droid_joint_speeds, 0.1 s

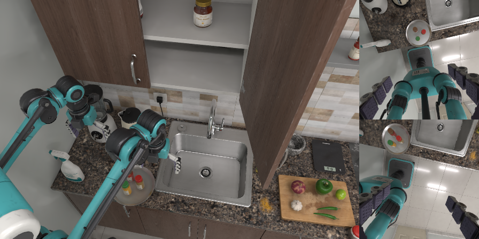R joints 26 -15 63 0 90 -26, 299 -310 594, 0 0 -100, 0 -100 0, 116. L joints -34 2 60 0 90 34, 363 -43 623, 0 0 -100, 0 -100 0, 116. Torso joints 266. Camera -171 -506 1485, 61 15 -78, 20 -98 -3

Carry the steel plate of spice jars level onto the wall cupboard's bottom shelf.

[0.01, 0.02, -0.02, 0.00, 0.00, -0.01, 0.00, 0.01, 0.01, -0.03, 0.00, 0.00, -0.01, 0.00, -0.092]
